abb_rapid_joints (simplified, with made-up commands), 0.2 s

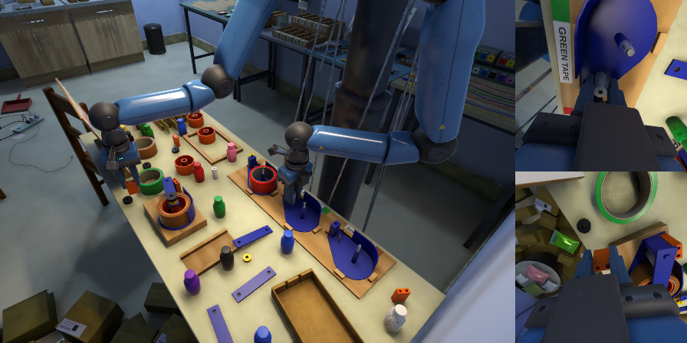R joints 5 28 67 0 -94 101, 600 -259 95, 1 0 -100, -96 27 -1, 27. L joints -51 -22 115 0 -92 138, 216 49 38, 0 0 -100, 100 -5 0, 24. Torso joints 779. Base. Camera 698 482 694, -47 -59 -66, -78 62 0
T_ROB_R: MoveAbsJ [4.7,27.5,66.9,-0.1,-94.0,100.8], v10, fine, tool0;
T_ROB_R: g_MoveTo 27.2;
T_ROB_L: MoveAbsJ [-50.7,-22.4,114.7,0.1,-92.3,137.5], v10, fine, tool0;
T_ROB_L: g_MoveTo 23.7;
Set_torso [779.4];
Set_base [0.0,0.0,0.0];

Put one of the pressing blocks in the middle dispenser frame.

T_ROB_R: MoveAbsJ [3.4,27.2,71.6,-0.1,-98.7,100.3], v150, fine, tool0;
T_ROB_R: g_MoveTo 0.8;
T_ROB_L: MoveAbsJ [-50.6,-22.5,114.8,0.1,-92.3,137.5], v10, fine, tool0;
T_ROB_L: g_MoveTo 21.7;
